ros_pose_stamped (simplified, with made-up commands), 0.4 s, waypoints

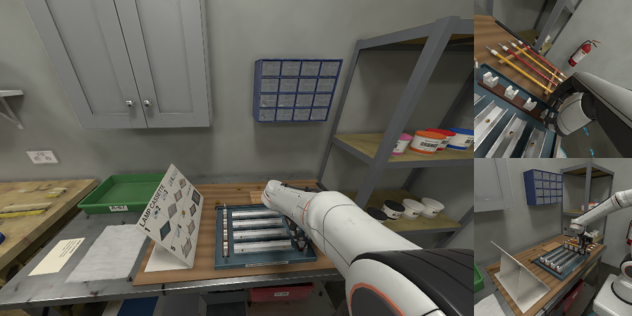R 438 -160 84, -1 -5 -100, -1 -100 5, 29, tips 21 41 177, 33 91 178, 9 92 178, -14 57 89, -31 56 83. Base. Head -5 28. Camera 31 149 680, 88 -7 -46, -8 -100 0
pose: {position: {x: 0.4377, y: -0.1596, z: 0.0839}, orientation: {x: 1.000, y: -0.004, z: -0.005, w: 0.025}}
gripper: {position: 0.0293}
thumb: {thumb_x: 0.0213, thumb_y: 0.0410, thumb_z: 0.1768}
index: {index_x: 0.0333, index_y: 0.0914, index_z: 0.1783}
middle: {middle_x: 0.0086, middle_y: 0.0918, middle_z: 0.1782}
ring: {ring_x: -0.0141, ring_y: 0.0572, ring_z: 0.0890}
little: {little_x: -0.0306, little_y: 0.0559, little_z: 0.0828}
base: {forward: 0.0000, left: 0.0000, turn_left: 0.000}
head: {pan: -0.082, tilt: 0.482}

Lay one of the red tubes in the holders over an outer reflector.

pose: {position: {x: 0.4575, y: -0.2041, z: 0.1042}, orientation: {x: 1.000, y: -0.004, z: 0.002, w: 0.024}}
gripper: {position: 0.0297}
thumb: {thumb_x: 0.0215, thumb_y: 0.0405, thumb_z: 0.1769}
index: {index_x: 0.0333, index_y: 0.0911, index_z: 0.1783}
middle: {middle_x: 0.0085, middle_y: 0.0917, middle_z: 0.1782}
ring: {ring_x: -0.0141, ring_y: 0.0573, ring_z: 0.0930}
little: {little_x: -0.0302, little_y: 0.0558, little_z: 0.0838}
base: {forward: 0.0000, left: -0.0001, turn_left: 0.000}
